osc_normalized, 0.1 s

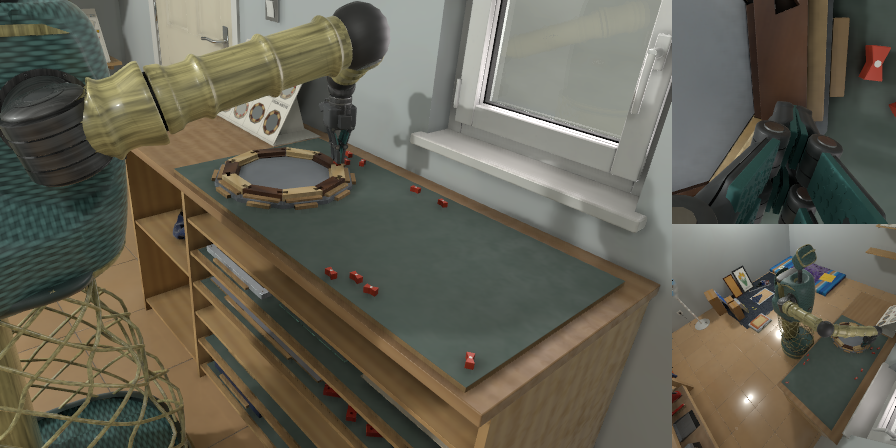R 806 118 68, 0 0 -100, 98 -21 0, 0. Base. Camera -25 -1106 625, 50 73 -46, 84 -54 5

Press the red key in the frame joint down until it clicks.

[0.002, -0.001, -0.014, 0.000, 0.000, 0.000, 1.00, 0.000, 0.000, 0.000]
